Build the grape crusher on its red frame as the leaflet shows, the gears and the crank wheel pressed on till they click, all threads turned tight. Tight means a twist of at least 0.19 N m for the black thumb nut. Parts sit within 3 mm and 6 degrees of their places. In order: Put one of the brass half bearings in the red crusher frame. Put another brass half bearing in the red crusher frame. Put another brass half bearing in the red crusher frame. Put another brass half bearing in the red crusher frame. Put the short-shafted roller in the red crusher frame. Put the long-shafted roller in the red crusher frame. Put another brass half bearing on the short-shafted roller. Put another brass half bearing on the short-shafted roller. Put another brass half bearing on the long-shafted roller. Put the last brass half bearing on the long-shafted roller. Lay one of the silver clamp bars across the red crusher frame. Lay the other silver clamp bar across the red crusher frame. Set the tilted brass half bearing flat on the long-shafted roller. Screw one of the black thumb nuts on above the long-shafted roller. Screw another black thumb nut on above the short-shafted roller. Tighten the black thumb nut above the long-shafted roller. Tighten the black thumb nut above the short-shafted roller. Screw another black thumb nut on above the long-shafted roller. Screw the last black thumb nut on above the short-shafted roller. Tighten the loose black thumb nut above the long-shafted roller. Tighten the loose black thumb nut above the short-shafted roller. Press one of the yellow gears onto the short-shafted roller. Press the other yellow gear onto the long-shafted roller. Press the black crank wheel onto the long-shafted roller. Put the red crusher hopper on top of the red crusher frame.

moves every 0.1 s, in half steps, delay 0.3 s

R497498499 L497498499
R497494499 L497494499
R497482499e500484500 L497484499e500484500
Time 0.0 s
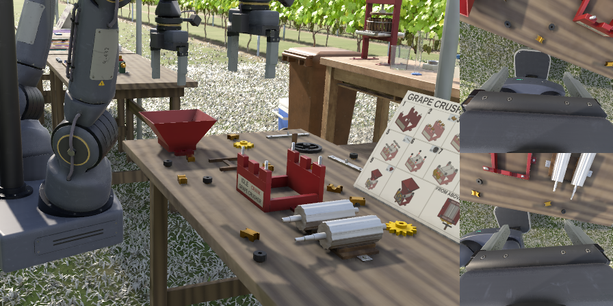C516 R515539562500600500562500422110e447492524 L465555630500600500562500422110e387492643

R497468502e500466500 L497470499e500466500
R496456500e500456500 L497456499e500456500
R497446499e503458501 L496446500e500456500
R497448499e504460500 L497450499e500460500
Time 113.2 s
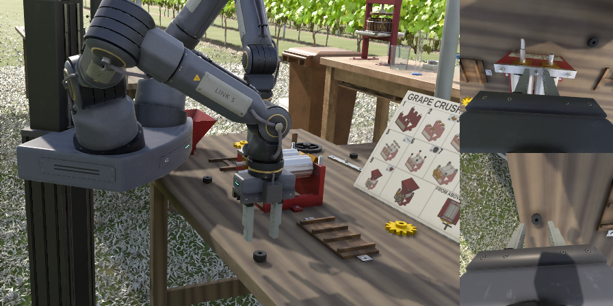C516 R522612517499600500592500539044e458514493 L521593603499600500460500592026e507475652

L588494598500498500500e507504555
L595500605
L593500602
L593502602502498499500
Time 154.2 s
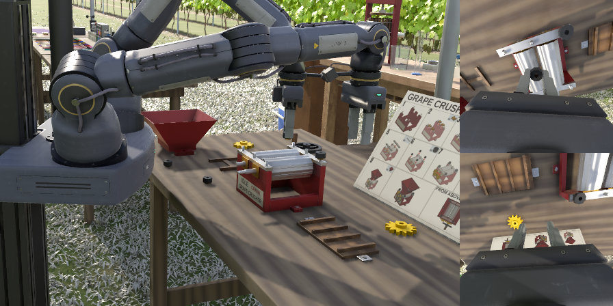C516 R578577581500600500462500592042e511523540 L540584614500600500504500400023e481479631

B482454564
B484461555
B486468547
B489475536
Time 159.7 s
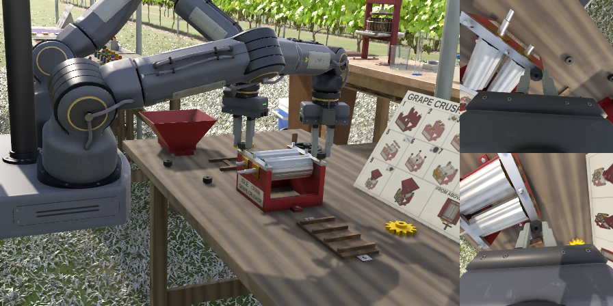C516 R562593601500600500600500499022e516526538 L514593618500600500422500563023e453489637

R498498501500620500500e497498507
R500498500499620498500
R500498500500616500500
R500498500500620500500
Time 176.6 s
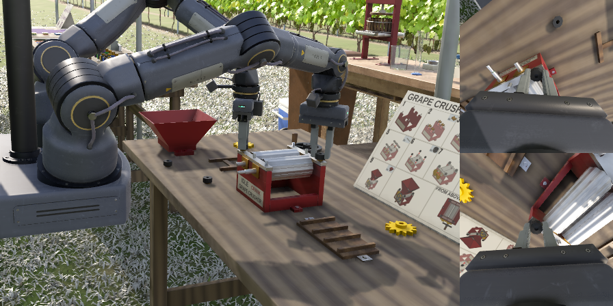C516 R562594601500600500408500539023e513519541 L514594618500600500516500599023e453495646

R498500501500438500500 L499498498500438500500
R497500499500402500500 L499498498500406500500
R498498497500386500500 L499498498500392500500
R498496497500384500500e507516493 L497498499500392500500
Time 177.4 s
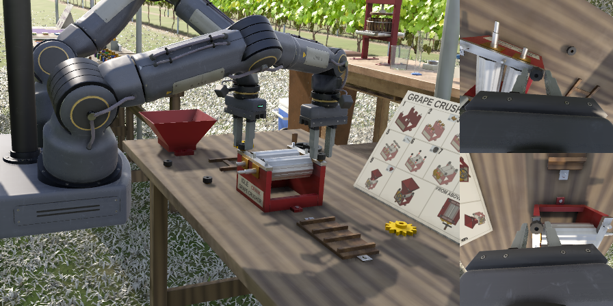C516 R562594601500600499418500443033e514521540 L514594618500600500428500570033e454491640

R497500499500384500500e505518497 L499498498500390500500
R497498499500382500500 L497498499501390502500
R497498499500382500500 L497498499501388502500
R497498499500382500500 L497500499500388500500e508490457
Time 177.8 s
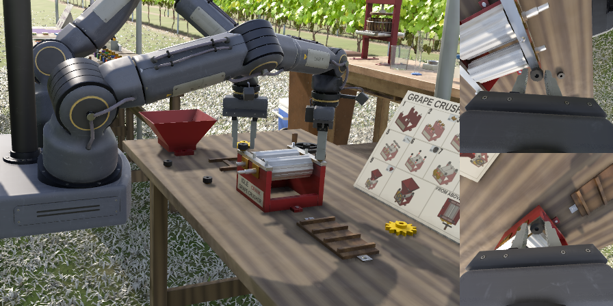C516 R562594601500600500492500400033e515522539 L515594618500600500400500494033e454487633

R497498499500382500500 L497500499500390500500
R499498498500382500500 L499498498500388500500
R499500498500382500500e502516496 L499498498502390499500
R497500499500382500500 L497498499501390502500
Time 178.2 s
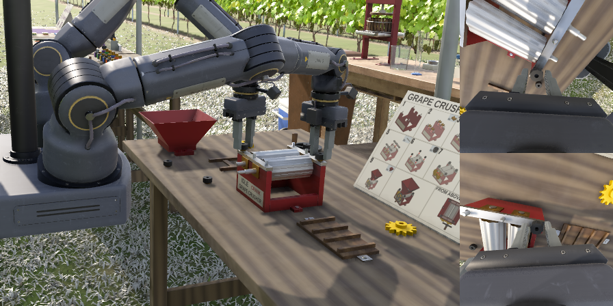C516 R562594601500600500572500431033e515525538 L514594618499600500438499421033e455484624

R497498499500384500500 L497498499500392500500
R497496499500382500500 L498500501500388500500
R497498499500382500500e502512499 L497500499500388500500
R497500499500382500500 L497498499501388502500
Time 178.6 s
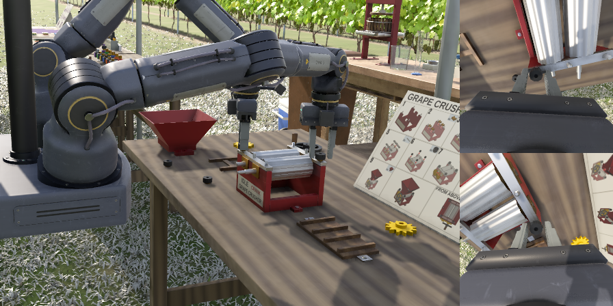C516 R562594601500600500599500512033e516527538 L514594618499600500517500401033e456483615

R499500498500384500500 L497498499501390502500
R497498499500382500500 L497500499502390499500
R497498499500382500500e503514501 L498498501502390499500
R497498499500382500500 L497498499500392500500
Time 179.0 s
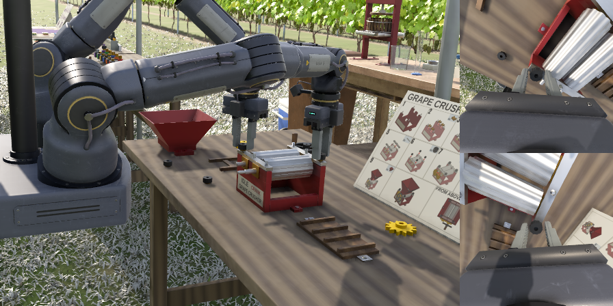C516 R562594601500600499553501585033e517528537 L514594618499600500585501448033e457483606

R499500498501380502500 L499498498500388500500
R497498499501392502500 L497500499500390500500
R497498499502432499500 L498500501502390499500
L497500499502390499500
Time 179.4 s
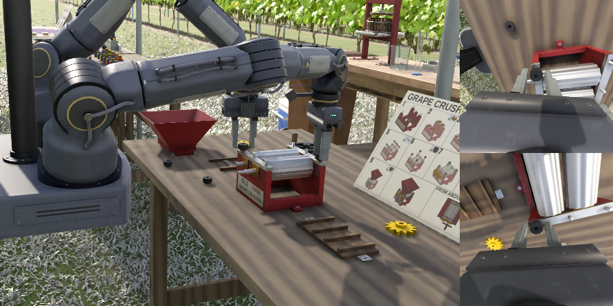C516 R562594601500600499467501594033e517530537 L514594618499600500596501528033e458485597

L497498499500392500500e510526453
R497498499500500500500 L497498499500388500500
L497498499501388502500
L497500499501396502500
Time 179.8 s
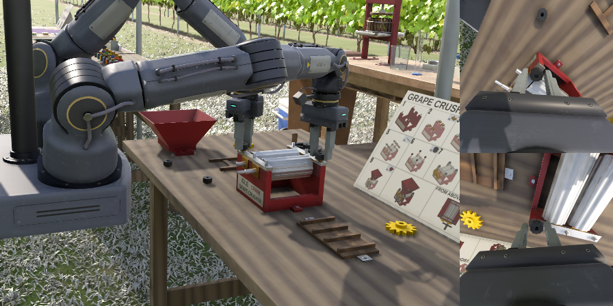C516 R562594601500600500432500573033e517530536 L514594617500600500543500590033e459488587

L498500501500436500500
hold
hold
L497498499502500499500
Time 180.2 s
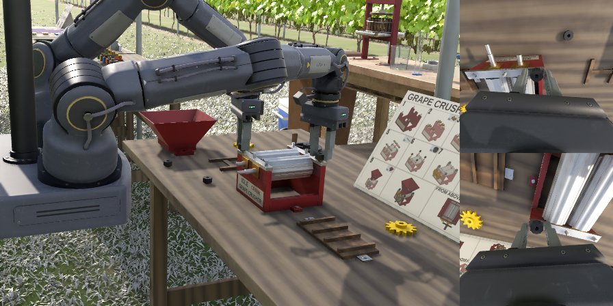C516 R562594601500600500432500573033e517530536 L514594617499600500468500595033e461494578

hold
hold
L498500501
hold
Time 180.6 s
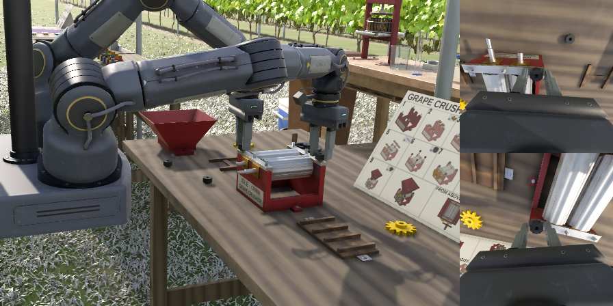C516 R562594601500600500432500573033e517530536 L514594617500600500464500593033e461494577

L498500501
R497498502
L498500501
hold
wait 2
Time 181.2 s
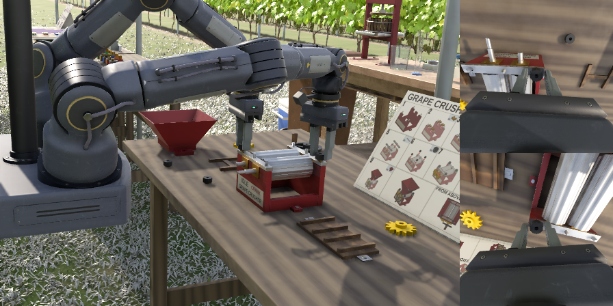C516 R562594601500600500432500573033e517530536 L514594618500600500464500593033e461494577

R497498499500510500467 L497498499500510500467
R497498499500526500500 L498498501500526500500
R497498499500562500500e500506504 L497498502500560500500
R497498499500598500500 L497498499498594501500
R497500499500616500500 L497498502498608501500
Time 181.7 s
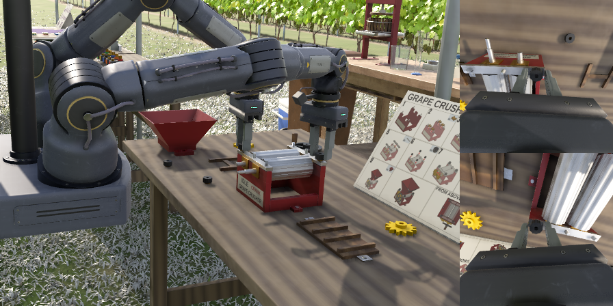C516 R562594601500600500434500575033e517530537 L515594618500600500467500594033e461494577

R496498500500616500500e499496506 L497498502499610498500
R496498500500616500500 L497498502497610499500
R497498502498616501500 L497498502498610501500
R497498502498618501500e496504509 L497498502498610501500
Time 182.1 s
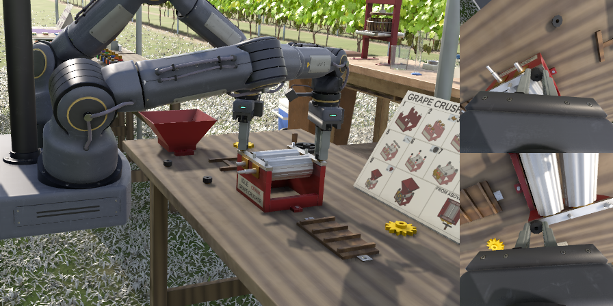C516 R562594601500600500493500600023e517529537 L515594618499600500528500596022e460490584

R497498502500620500500 L497498502498612501500
R497498502500618500500 L498498501498612501500
R497498502500616500500 L498498501498610501500
R498498504500616500500 L499498503498608501500
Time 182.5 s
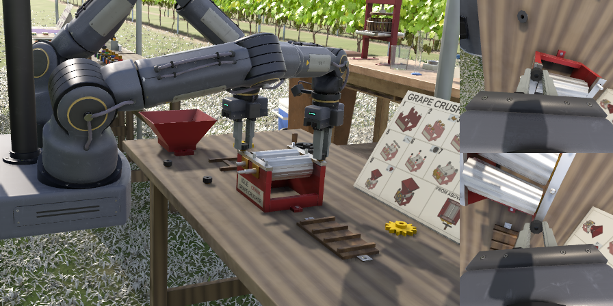C516 R562594601500600500572500570023e517528537 L514594617500600500590500544022e458486593

R498498504500618500500e497500507 L499498503498610501500
R498498504500618500500 L499498503500610500500
R499498503500616500500 L499498503500610500500e498500537
R499498503500618500500 L499498503500610500500
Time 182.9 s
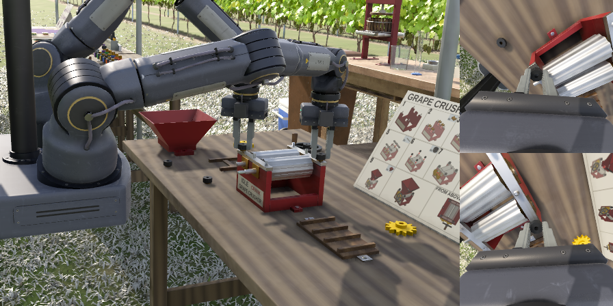C516 R562594601500600500599500487023e516526538 L514594617500600500593500462022e457483604

R499498503502620499500 L499498503500612500500
R499498503501616497500e498496504 L499498503498610501500
R499498503499620498500 L499498503498612501500
R499498503500616500500 L499498503500608500500
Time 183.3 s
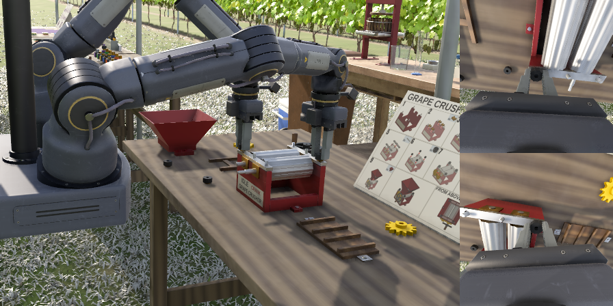C516 R561594601499600499553500415023e515525539 L514594618500600500534500406022e456483613

R501498502501618497500 L498498501497610499500
R500498500501616497500e499496503 L500498500498610501500
R500498500499616498500 L500498500500610500500
R500498500500618500500 L498498501498610501500
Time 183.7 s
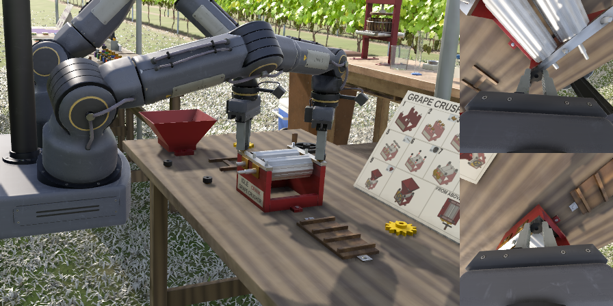C516 R561594601499600500467499406023e515523540 L514594618499600500452500412022e455484622

R498498501500618500500 L498498501498610501500
R498498501500620500500 L498498501498612501500
R498498501500610500500e495498508 L498498501498610501500
R497498499500568500500 L498498501498610501500
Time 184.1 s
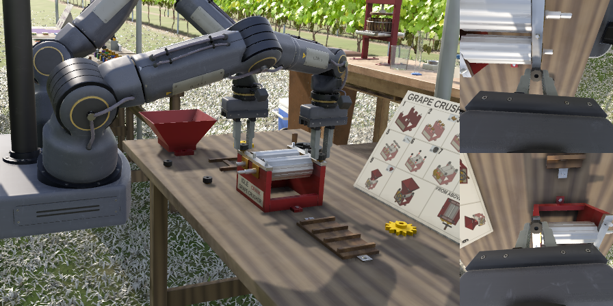C516 R562594601500600500406500465023e514521541 L514594618500600500403500476022e455486630

R497498499500524500500 L498498501498610501500
L498498501500612500500
L498498501500610500500
L498498501498610501500
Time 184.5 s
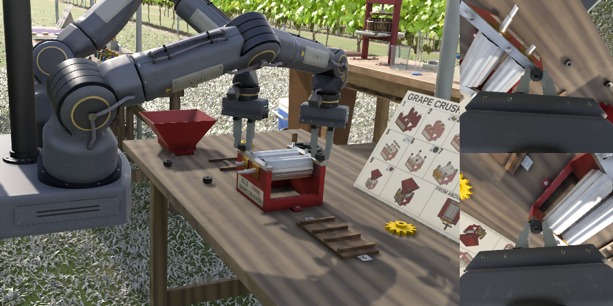C516 R562594601500600500407500537023e513519542 L514595618500600500417500556022e454490638

L498498501498602501500
L498498501500564500500
hold
hold
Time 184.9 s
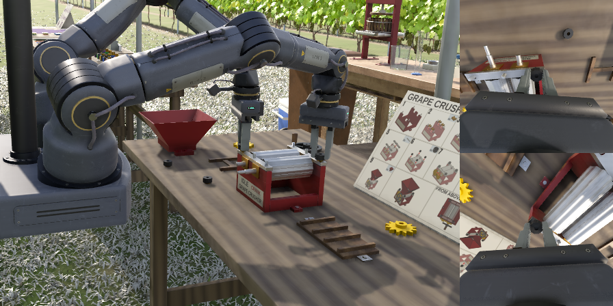C516 R562594601500600500408500539023e513519542 L514595618499600500487500599022e454494644

L497498502500500500500
hold
hold
R497498499500490500510 L497498502500488500511
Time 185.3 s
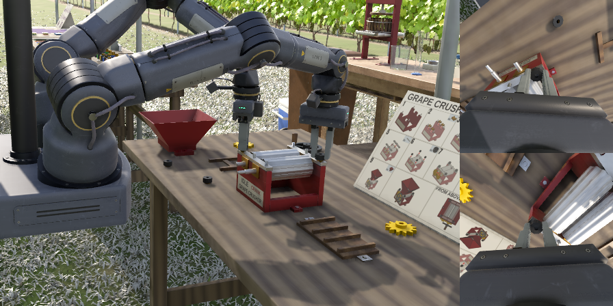C516 R562594601500600500408500539023e513519542 L514595618500600500516500599022e454496646

R497498499500474500500 L497498502500472500500
R497498499500438500500 L497498502500438500500
R497498499500402500500 L497498502500406500500e503482472
R497498499500386500500 L498498501500390500500
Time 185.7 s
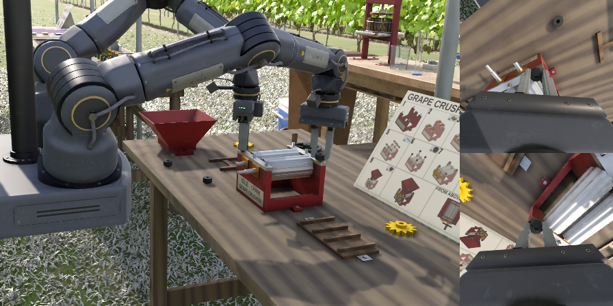C516 R562594601500600500407500536023e513519542 L514595618500600500514500599022e454496646

R499498498500382500500e507520493 L498498497500386500500
R499498498500382500500 L496500498500388500500
R499500498500384500500 L497500499500390500500
R496500498500382500500 L497498499500390500500
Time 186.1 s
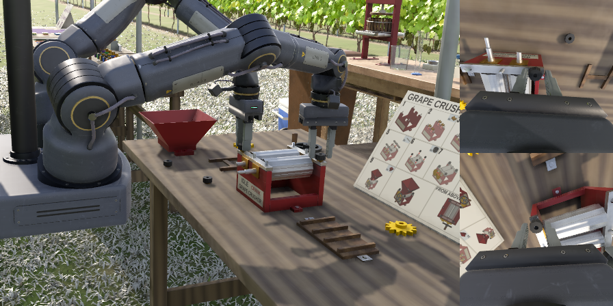C516 R562594601500600500404500473033e513520541 L514594618500600500454500589033e454492641

R496498498500380500500 L499498498501388502500
R499498498500380500500 L498498497501388502500
R497498499500382500500e506518498 L497500499500388500500
R497498499500382500500 L497498499502388499500
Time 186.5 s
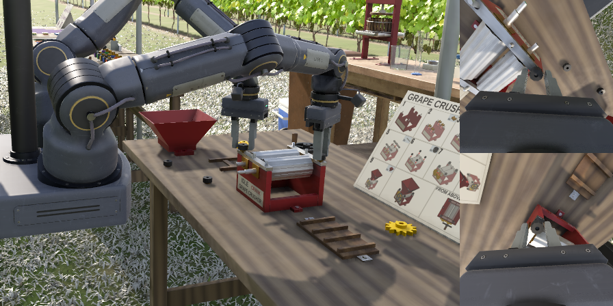C516 R562594601500600500459500409033e515523540 L514594618500600500403500525033e454488635

R499498498500384500500 L497498499501390502500
R497498499500382500500 L497498499500388500500
R497500499500382500500 L498500501500388500500
R497500499500382500500e504516500 L499500498500390500500
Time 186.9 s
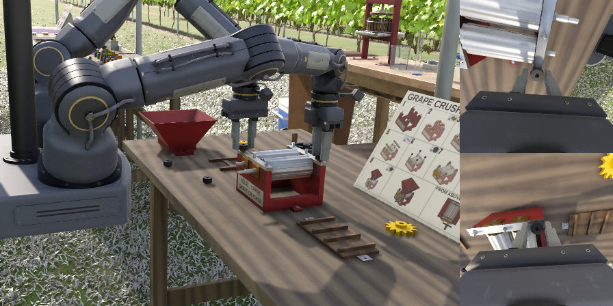C516 R562594601500600500545500411033e516525538 L514594618500600500417500445033e455485627

R497498499500382500500 L499498498501390502500
R499498498500382500500 L497498499501390502500
R497498499500382500500 L497498499502390499500e507502451
R497498499500384500500 L497498499502392499500
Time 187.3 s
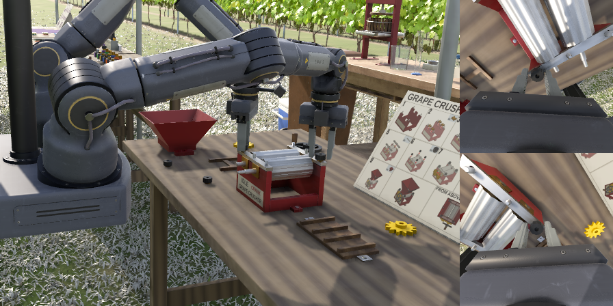C516 R562594601500600500598500480033e516526538 L514595618500600499487499401033e456484619

R497498499500382500500 L497498499500388500500
R499498498500384500500e502512499 L497500499500390500500
R497498499502384499500 L497500499500392500500
R497500499500380500500 L497498499500388500500
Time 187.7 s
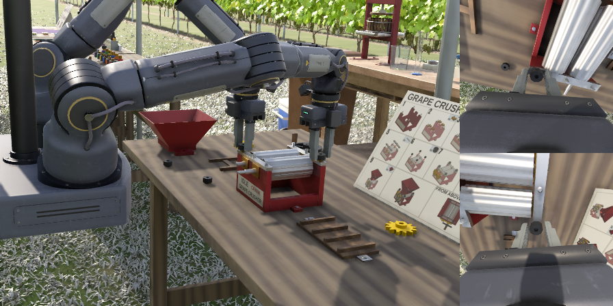C516 R562594601500600500577501563033e516528537 L514594618500600500565500424033e456483609

R497498499500382500500 L497498499500388500500
R497498499500382500500e503516501 L498498501500390500500
R499498498500392500500 L500500500501392502500
R497500499500432500500 L499500498503390501500
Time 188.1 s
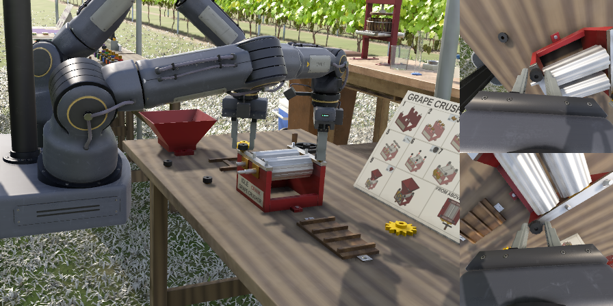C516 R562594601500600500500500600033e517529537 L514594618500600500600500497033e458484600

L497498499502390499500
R497498499502496499500 L497498499500388500500
L498500501500390500500
L497500499502390499500e510530456
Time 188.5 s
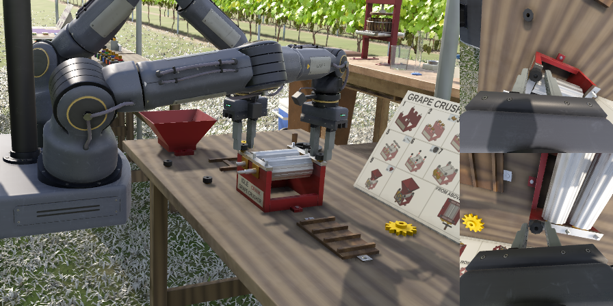C516 R562594601500600499433500574033e517531537 L515595618499600500569501572033e459488590

L497498499502398499500
L497498499500436500500
L498498501500476500500
hold
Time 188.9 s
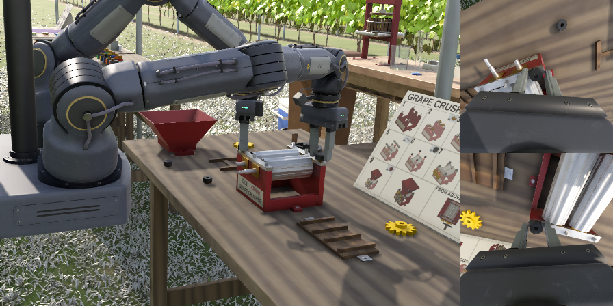C516 R562594601500600500431500573033e517531536 L514595618500600500492500600033e461492581

hold
hold
hold
hold
L497498499
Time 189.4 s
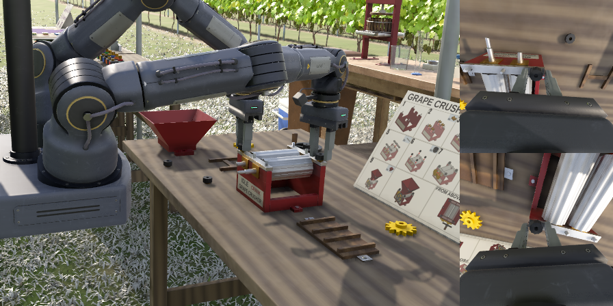C516 R562594601500600500432500573033e517531536 L515594618500600500464500593033e461494578

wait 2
R497498499500510500467 L497498499500510500467
R497498499500526500500 L497498499500526500500
R498498501500562500500 L497500499500560500500
R498498501500598500500 L497500499500592500500
R497498499500616500500 L497498502498608501500
R496498500500618500500e499498506 L497498499498610501500
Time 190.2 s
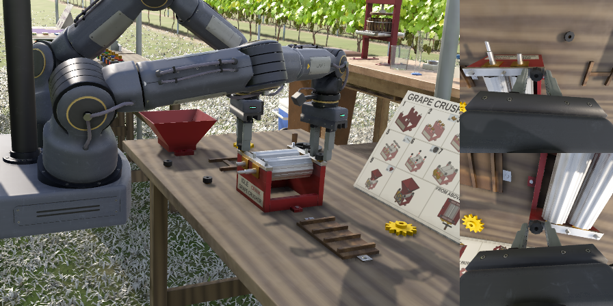C516 R562594601500600500439500579030e517530536 L514594618500600500473500596033e461494578

R497498502500616500500 L497498499497610499500
R497498502500618500500 L497498499497612499500
R497498502500618500500e498500508 L498498501498612501500e498488542
R497498502500618500500 L497498499498610501500
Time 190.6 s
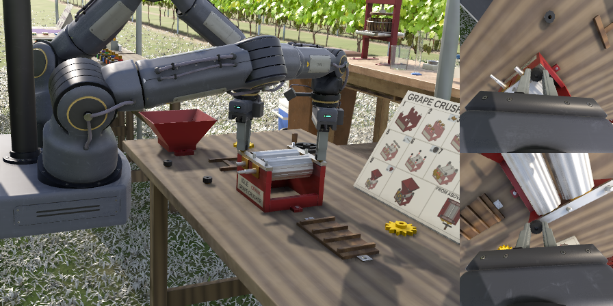C516 R562594601500600500514500599022e517529536 L514594618499600501546500589022e459489586

R497498502500618500500 L497498499498610501500
R497498502500620500500e499500510 L497498499498612501500
R497498502500618500500 L498498501498610501500
R498498504500616500500 L498498501498610501500
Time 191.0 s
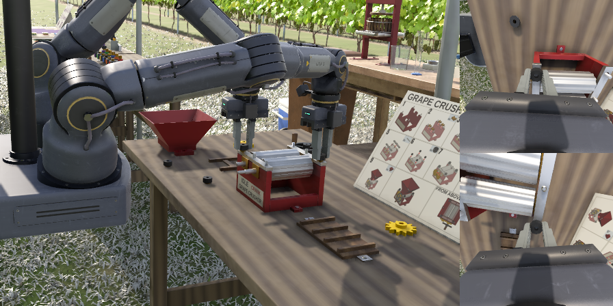C516 R562594601500600500585500552022e517528537 L514595618500600500597500525022e458485595

R498498504500618500500 L498498501498612501500
R499498503500618500500e496500509 L498498501498610501500
R499498503500618500500 L498498501498610501500
R499498503500618500500 L498498501500610500500
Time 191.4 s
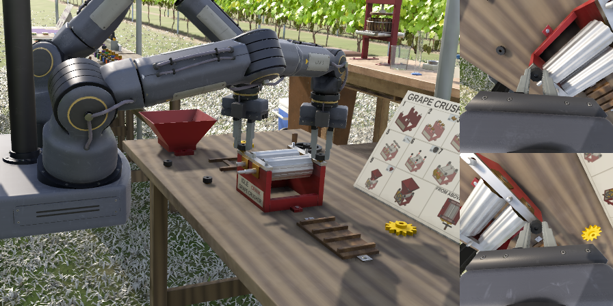C516 R562594601500600500594500466022e516526538 L514595618500600500583500444022e457483606

R499498503502620499500 L498498501500612500500
R499498503502616499500e499498506 L498498501498610501500
R499498503500616500500 L498498501498610501500
R501498502499618498500 L498498501498612501500
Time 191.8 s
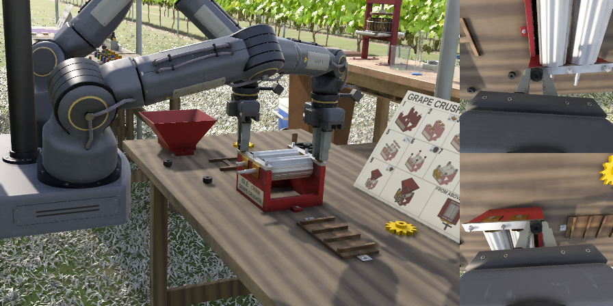C516 R561594601500600499532500405022e515524539 L514595618500600500513500401022e456483615

R500498500499620498500 L498498501498612501500
R500498500499618498500e496498505 L497498499498610501500
R500498500499618498500 L497498499498612501500
R500498500499618498500 L497498499498612501500e499514532
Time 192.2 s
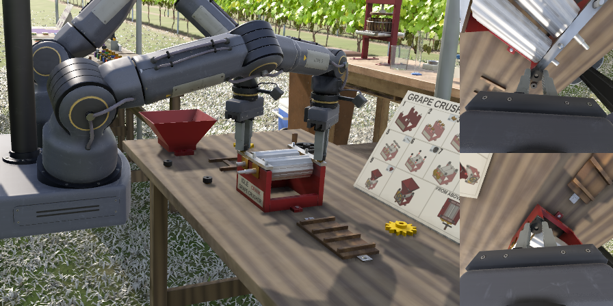C516 R561595601499600500447499415022e514523540 L514595618500600500435500424022e455485624

R498498501499618498500 L497498499498612501500
R498498501499612498500 L497498499498614501500
R497498499500568500500 L497498499498612501500
R497498499500526500500 L497498499500612500500
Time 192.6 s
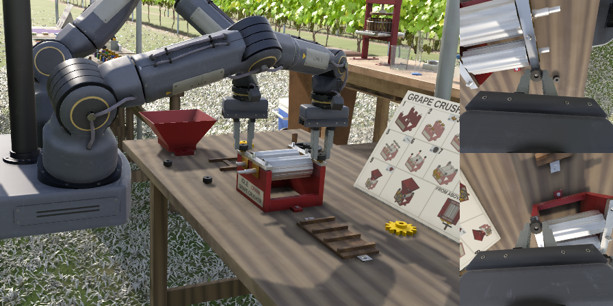C516 R562595601499600500401500486022e514521541 L514595618500600500400500496022e454487632

L497498499500616500500
L497498499500618500500
L497498499500616500500
L497500499500606500500
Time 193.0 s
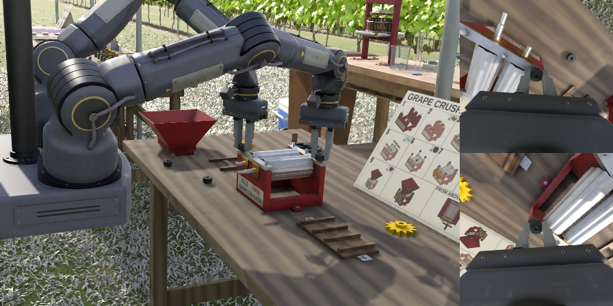C516 R562595601500600500408500538022e513519542 L514595618500600500429500571022e454491639

L496500500500568500500
hold
hold
hold
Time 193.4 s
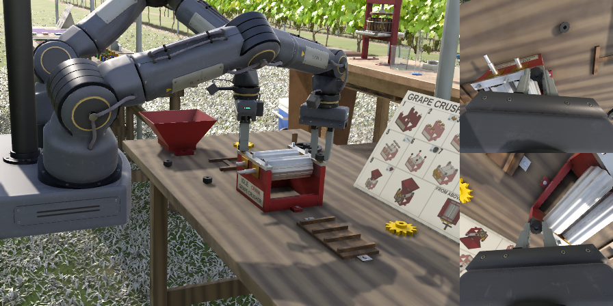C516 R562595601500600500408500539022e513519542 L515595618500600500504500600023e454495645

L497500499500502500520
hold
hold
hold
hold
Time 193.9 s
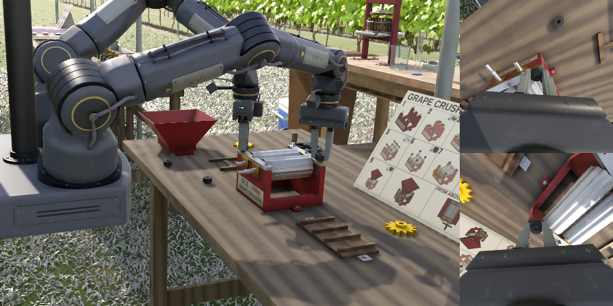C516 R562595601500600500408500539022e513519542 L514595618500600500515500599022e453495646

L497498499
L497490499
L497478499500498500500
L494466499500486500500
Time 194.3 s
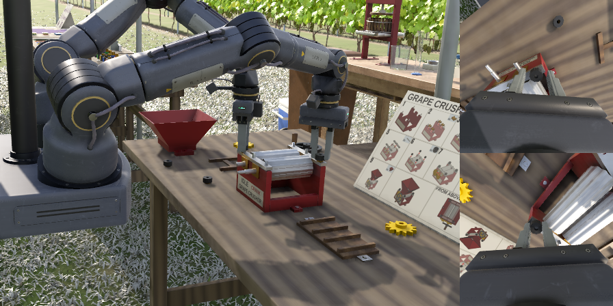C516 R562595601500600500408500539022e513519542 L514595618500600500515500599042e453495646

L489458498500466500500
L469474496500448500500
L442510494500434500500
L429536493500434500500
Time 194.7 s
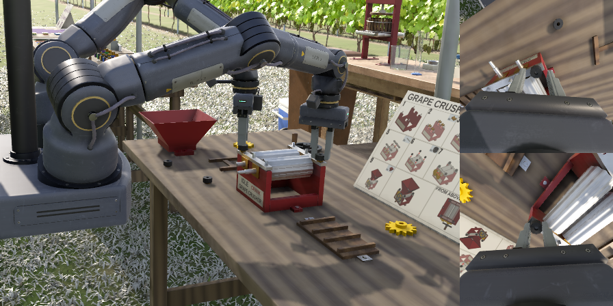C516 R562595601500600500408500539022e513519542 L514590618500600500508500600042e452493646

L434542493500442500500
L448532493500456500500
L463522495501470502500
L477512498501482502500
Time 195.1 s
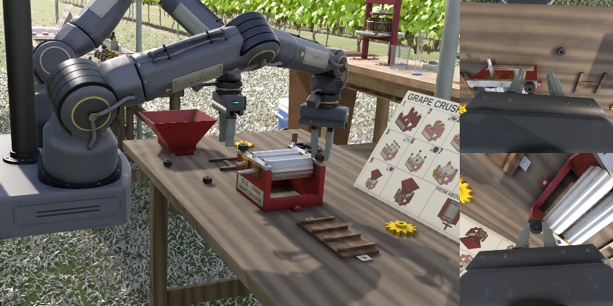C516 R562595601500600500408500539022e513520542 L502593617500600500462500592042e446486644

hold
hold
hold
R497498499500490500511
